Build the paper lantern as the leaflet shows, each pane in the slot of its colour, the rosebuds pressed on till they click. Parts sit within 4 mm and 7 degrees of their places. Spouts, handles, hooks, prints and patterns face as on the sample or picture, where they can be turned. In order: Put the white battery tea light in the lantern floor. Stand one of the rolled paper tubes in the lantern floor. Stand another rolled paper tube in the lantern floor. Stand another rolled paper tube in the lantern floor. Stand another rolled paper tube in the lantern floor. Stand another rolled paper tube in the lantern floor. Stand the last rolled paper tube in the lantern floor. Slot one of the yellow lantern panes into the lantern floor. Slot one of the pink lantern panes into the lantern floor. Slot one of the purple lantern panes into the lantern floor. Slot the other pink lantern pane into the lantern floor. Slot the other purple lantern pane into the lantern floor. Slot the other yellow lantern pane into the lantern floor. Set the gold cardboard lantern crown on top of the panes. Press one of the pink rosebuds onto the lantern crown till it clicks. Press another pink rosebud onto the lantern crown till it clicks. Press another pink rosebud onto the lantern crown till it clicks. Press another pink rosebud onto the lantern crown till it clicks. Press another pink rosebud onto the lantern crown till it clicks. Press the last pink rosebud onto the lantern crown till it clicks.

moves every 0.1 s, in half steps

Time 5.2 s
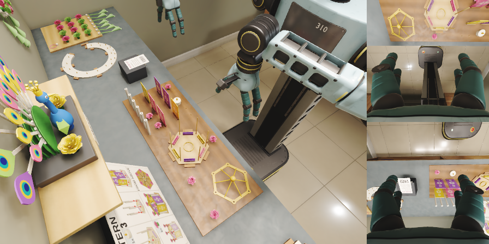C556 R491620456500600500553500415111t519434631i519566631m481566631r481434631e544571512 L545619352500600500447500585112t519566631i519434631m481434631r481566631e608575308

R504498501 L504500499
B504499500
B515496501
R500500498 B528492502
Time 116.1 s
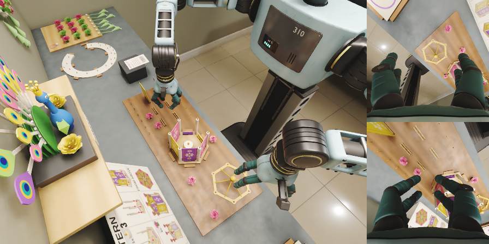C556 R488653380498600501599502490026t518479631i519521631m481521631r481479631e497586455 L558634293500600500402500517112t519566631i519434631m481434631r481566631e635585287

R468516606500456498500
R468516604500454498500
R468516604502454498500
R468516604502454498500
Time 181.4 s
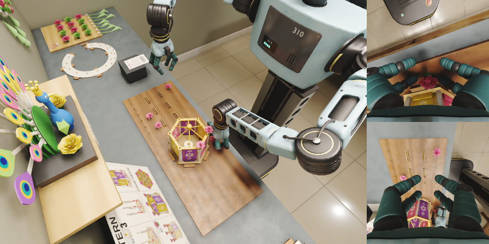C556 R485644418500600500585500553025t519480631i519521631m481521631r481479631e508584491 L541696358500600500521500402037t519527611i519473611m481473611r481526611e586610305

hold
Lm500501500
Lt500499500
Lt500497498i500503498m500503498r500497498
hold
Lt500496499i500503499m500503499r500496499
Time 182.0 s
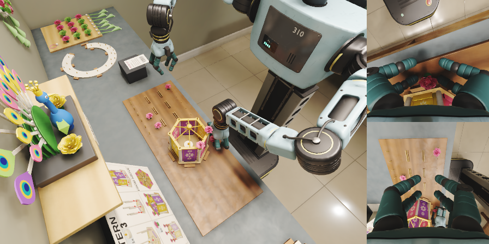C556 R485644418500600500585500553025t519480631i519521631m481521631r481479631e508584491 L541696359500600500521500402033t519524609i519475610m481475610r481525609e586610305

Lt500495500i500504500m500504500r500495500
Lt500495500i500505500m500505500r500495500
Lt500495500i500505500m500505500r500495500
Lt500495500i500505500m500505500r500495500
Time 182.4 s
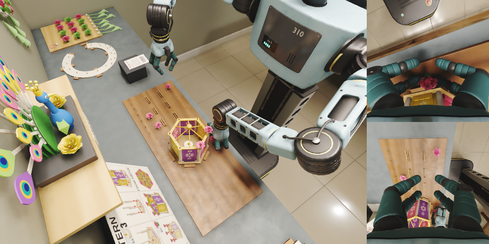C556 R485644418500600500585500553025t519480631i519521631m481521631r481479631e508584491 L541696358500600500521500402022t519519609i519480609m481480609r481519609e586610305

Lt500495500i500505500m500505500r500495500
Lt500495500i500505500m500505500r500495500
Lt500495500i500505500m500505500r500495500
Lt500495500i500505500m500505500r500495500
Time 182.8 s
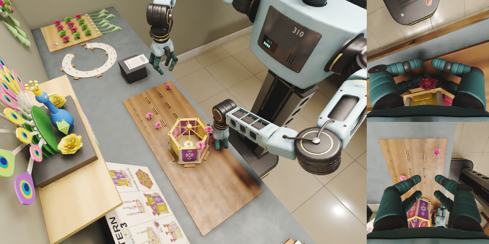C556 R485644418500600500585500553025t519480631i519521631m481521631r481479631e508584491 L541696358500600500521500402010t519512609i519486609m481485610r481514609e586610305

Lt500495500i500505500m500500499r500500499
Lt500495500i500505500r500501499
Lt500495500i500505500
Li500505500
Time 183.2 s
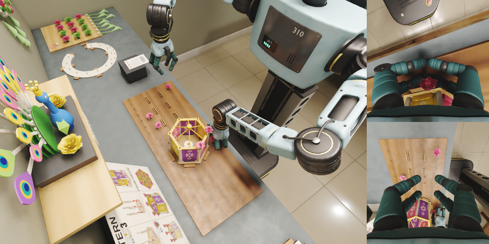C556 R485644418500600500585500553025t519480631i519521631m481521631r481479631e508584491 L541696358500600500521500402000t519506609i519491609m481485609r481515609e586610305

Lt500500499i500501499m500501499r500499499
Lt500500499i500502498m500503499r500497499
L502488500
L502470500t500498498i500503497m500504498r500496498
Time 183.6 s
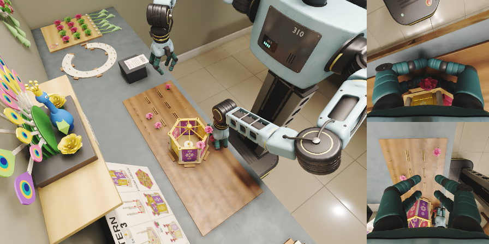C556 R485644418500600500585500553025t519480631i519521631m481521631r481479631e508584491 L541696359500600500521500402000t519506609i519492609m481486609r481514609e586610305

L502440498t500498499i500502499m500503499r500497499
L504414499i500502499
L502390498
L502380500
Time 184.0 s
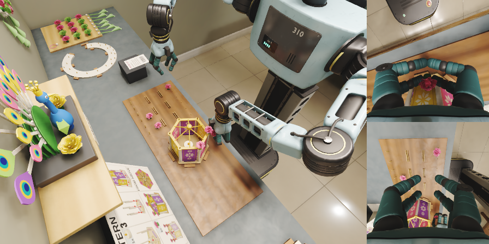C556 R485644418500600500585500553025t519480631i519521631m481521631r481479631e508584491 L541682358499600500521500402000t519505609i519493609m481486609r481513609e587603302

L502376502
L497380504500496498500e497438495
L478398513500486498500e482452509
L456422524498476498500e464464527
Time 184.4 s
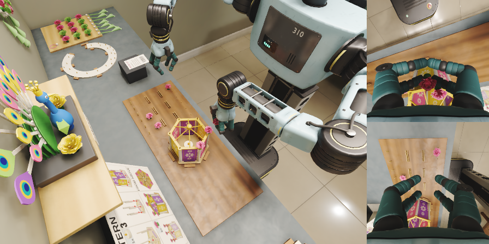C556 R485644418500600500585500553025t519480631i519521631m481521631r481479631e508584491 L540662359500600500524500403000t519505609i519492609m481486609r481513609e587594300

L438452533500466498500
L430476538500462500500
L434492534500464502500
L444500538499472504500e464578549
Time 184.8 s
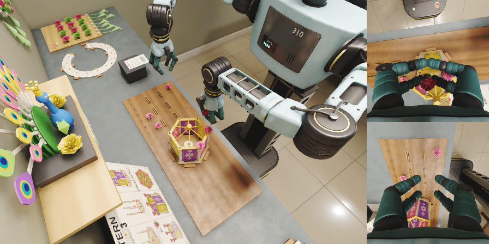C556 R484644418500600500585500553025t519480631i519521631m481521631r481479631e508584491 L528656365501600500544499410000t519505609i519492609m481486609r481513609e579592308

L460508522500478502500e485636546
L479518507500484500500e501626533
L495522495
L501516496500496502500
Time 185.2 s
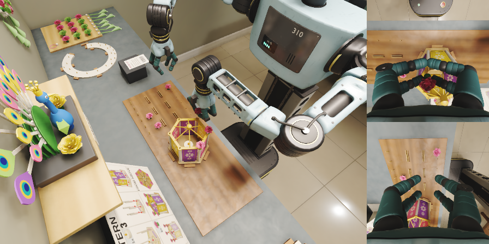C556 R484644418500600500585500553025t519480631i519521631m481521631r481479631e508585491 L522658368501600500553499415000t519505609i519492609m481486609r481513609e577610314

hold
Lt500499500i500501499
hold
Lt500500499
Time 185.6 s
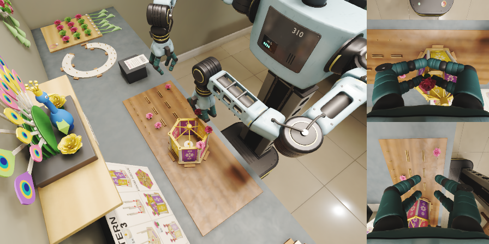C556 R485644419500600500585500553025t519480631i519521631m481521631r481479631e508585491 L522659368500600500553500415000t519505609i519492609m481486609r481513609e577611315

L502504498498500502500
L503510496493500503500
L503514496491500505500t500499500i500502499e501514506
L503518496491500507500e502524510
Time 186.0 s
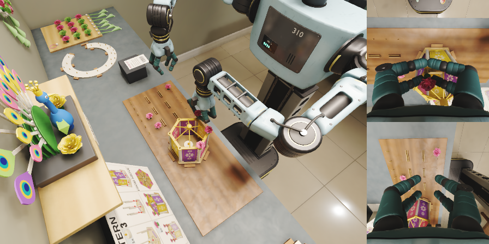C556 R485644418500600500585500553025t519480631i519521631m481521631r481479631e508585491 L522661367499600496553498415000t519506609i519492609m481486609r481513609e577611315

L503518496493500505500e505526509
L502516498495500503500
L502514498t500499499
L502512498
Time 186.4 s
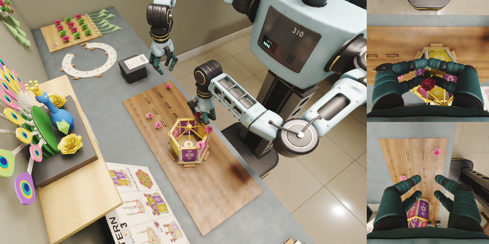C556 R485644418500600500585500553025t519480631i519521631m481521631r481479631e508584491 L522664367497600494553496415000t519506609i519492609m481487609r481513609e578615316

L502510498
hold
hold
hold
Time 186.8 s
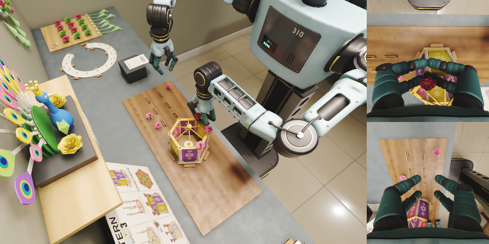C556 R485644418500600500585500553025t519480631i519521631m481521631r481479631e508584491 L522665367497600494553496415000t519506609i519492609m481486609r481513609e578615316

L504498501
Lt500503500i500498499m500499499r500501499
Lt500512501i500489501m500493500r500507500
Lt500517502i500483502m500489501r500511501
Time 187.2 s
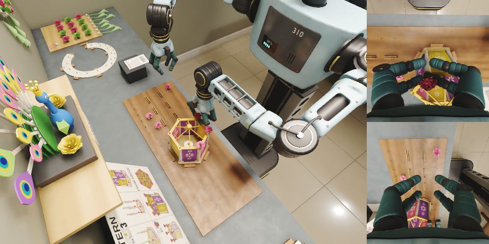C556 R485644418500600500585500553025t519480631i519521631m481521631r481479631e508584491 L522665367497600494553496415009t519513609i519487609m481482609r481517609e578615316

Lt500516501i500485501r500511501
hold
hold
Li500498500r500501500
L502498498
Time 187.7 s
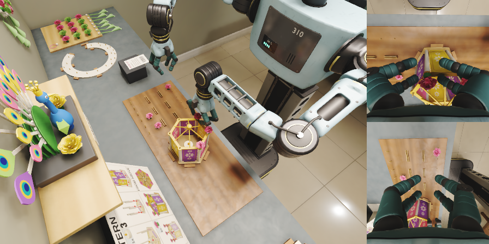C556 R485644418500600500585500553025t519480631i519521631m481521631r481479631e508584491 L522665367497600494553496415034t519526610i519475610m481475610r481526610e578615316

L502492498
L502484498
L502470500
L504458501e493492503
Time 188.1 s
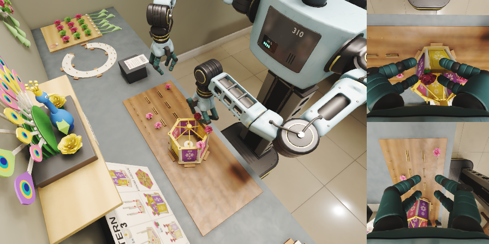C556 R485644418500600500585500553025t519480631i519521631m481521631r481479631e508584491 L522663367497600494553496415035t519526610i519475610m481475610r481526610e578614316

L504458501e495494503
L504466499e495496503
L502480498
L502490498
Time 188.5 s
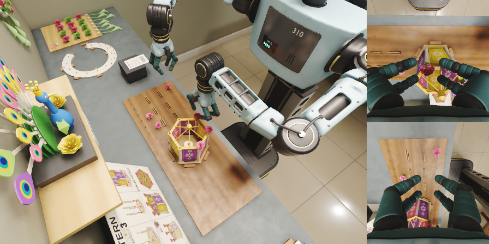C556 R485644418500600500585500553025t519480631i519521631m481521631r481479631e508585491 L522656367497600494553496415035t519526610i519475610m481475610r481526610e577613316

hold
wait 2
L504500501t500496499i500504499m500504499r500496499
L504502501502500498500
L504504501504500499500t500496499i500504499m500504499
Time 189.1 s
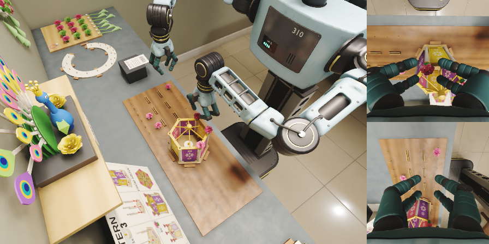C556 R485644418500600500585500553025t519480631i519521631m481521631r481479631e508585491 L522656367497600494553496415030t519523609i519477609m481477609r481523609e577613316

L504504501504500499500t500495500i500505500m500505500r500495500
L504502501504500499500t500495500i500505500m500505500r500495500
L504502501504500499500t500495500i500505500m500505500r500495500
L502502500504500499500t500495500i500505500m500505500r500495500
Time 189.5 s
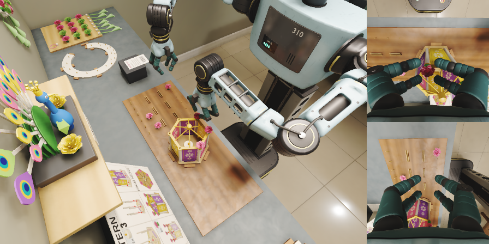C556 R485644418500600500585500553025t519480631i519521631m481521631r481479631e508585491 L523657367498600497553498415019t519517609i519482609m481482609r481518609e577614316

L502502500504500499500t500495500i500505500m500505500r500495500
Lt500495500i500505500m500505500r500495500
L504502501502500498500t500495500i500505500m500505500r500495500
L504504501502500498500t500495500i500505500m500505500r500495500
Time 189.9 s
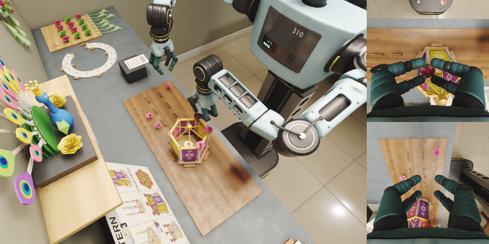C556 R485644418500600500585500553025t519480631i519521631m481521631r481479631e508585491 L523657367499600498553499415007t519511609i519488609m481488609r481512609e578614316

L504506501t500495500i500505500m500505500r500495500
L504508501t500495500i500505500m500505500r500495500
L502512500t500496500i500505500m500505500r500495500
L502516500t500499499i500502499m500502499r500498499
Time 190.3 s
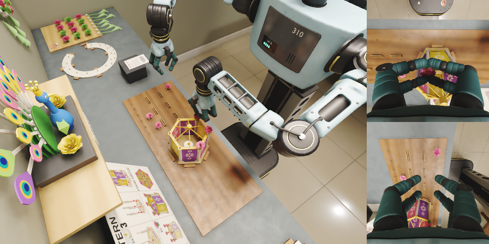C556 R485644418500600500585500553025t519480631i519521631m481521631r481479631e508585491 L523659368500600499553500415000t519506610i519493610m481494609r481507609e578615316

L502520498t500498499i500503498m500503499r500498499
L504522499t500498498r500498499
L503524496i500503498
L505524497
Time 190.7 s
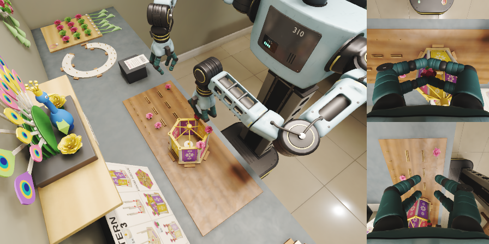C556 R485644419500600500585500553025t519480631i519521631m481521631r481479631e508584491 L522660368499600499553500415000t519506609i519493609m481494606r481506606e578615316

L505520497m500502501
L505508497503498496500
L503496496m500501502r500499503
L503486496t500499499i500502498
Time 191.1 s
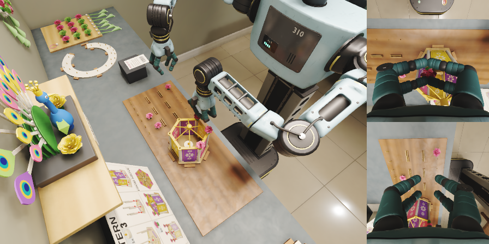C556 R484644419500600500585500553025t519480631i519521631m481521631r481479631e508585491 L522660368499600499553500415000t519505609i519493609m481494606r481506606e578616316

L505478497
L504478499r500499500
hold
Lm500502499
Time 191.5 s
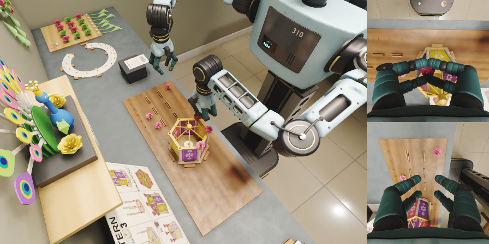C556 R485644418500600500585500553025t519480631i519521631m481521631r481479631e508585491 L523657368500600500554500416000t519506609i519493609m481493608r481507608e578614316

hold
Lt500499499
Rt500499501
Rt500493503i500507502m500507502r500494502
Rt500479504i500521504m500521504r500479504
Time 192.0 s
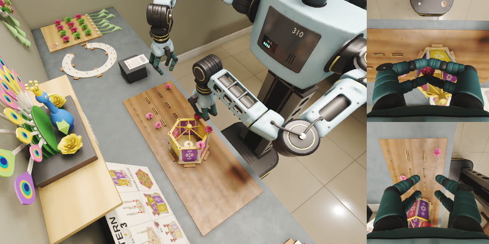C556 R485644418500600500585500553033t519475633i519524632m481524632r481476633e508585491 L523657368500600500554500416000t519506609i519493609m481493608r481507608e578614316

Rt500466502i500535502m500536502r500465502
Rt500465498i500537498m500538498r500462498 Li500501498
Rt500475496i500527496r500473496
Lt500500499i500501499
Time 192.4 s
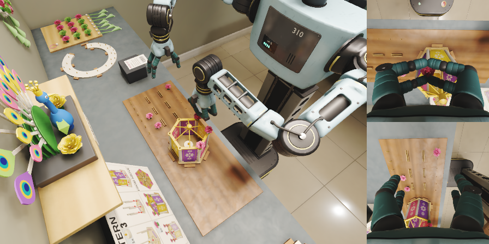C556 R485644418500600500585500553108t519437632i519562633m481562633r481438633e508585491 L523657368500600500554500416000t519506609i519493608m481493608r481507608e578614316

Rm500506498
hold
Rt500505499i500495499m500495499r500505499
R502502502t500511500i500489500m500489500r500511500 L505492497t500504501i500496501m500496501r500504501
R503506505t500511500i500489500m500489500r500511500 L507484491t500514502i500487502m500487502r500513502
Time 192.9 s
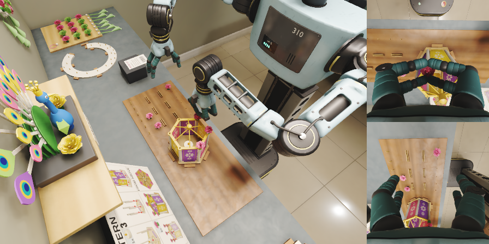C556 R484644419500600500585500553104t519440631i519560631m481560632r481440632e508585491 L523656368500600500554500416000t519507608i519492609m481493609r481507608e578614316

R503514509t500512500i500489500m500489500r500511500 L519480470t500518502i500481502m500481502r500519502
R502522512t500511499i500489499m500490499r500510499 L532480446t500516501m500484501r500516501
R502532516t500511495i500489497m500490498r500510498 L547480416
R503542521t500512488i500489491m500489492r500511492 L558480396
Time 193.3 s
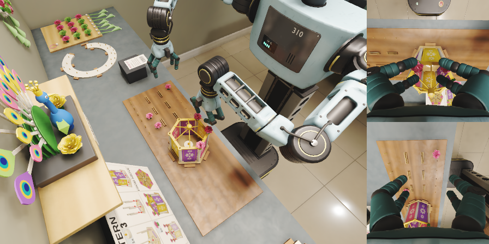C556 R484648421500600500585500553075t519455630i519547631m481547631r481453631e509586493 L527653360500600500554500416035t519526610i519475611m481475610r481525610e583613309

R502550527t500517483i500484484m500486486r500514486 L564480384m500498500r500502500
R501554531t500514485i500485483m500484483r500516483 L567482381t500500501
R501558533t500507492i500488487m500487486r500513486 L567482379
R499560532t500503496i500496494m500495494r500505493 L567484379
